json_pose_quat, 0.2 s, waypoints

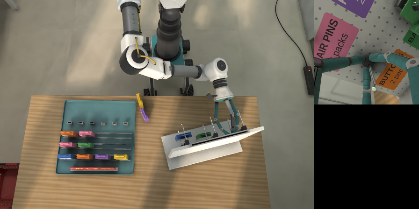R 742 170 150, 97 12 -19, -19 0 -98, 14, tips 0 -11 198, 11 6 200, -14 9 199. Base. Camera 890 -165 1139, -30 3 -95, 10 100 0
{"arm": {"position": [0.742, 0.170, 0.150], "rotation": [0.481, -0.570, 0.520, -0.416], "gripper": 0.014, "thumb": [0.000, -0.011, 0.198], "index": [0.011, 0.006, 0.200], "middle": [-0.014, 0.009, 0.199]}, "base": [0.000, 0.000, 0.000]}

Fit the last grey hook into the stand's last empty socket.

{"arm": {"position": [0.743, 0.170, 0.150], "gripper": 0.018, "thumb": [0.000, -0.013, 0.198], "index": [0.012, 0.007, 0.200], "middle": [-0.015, 0.009, 0.199]}}
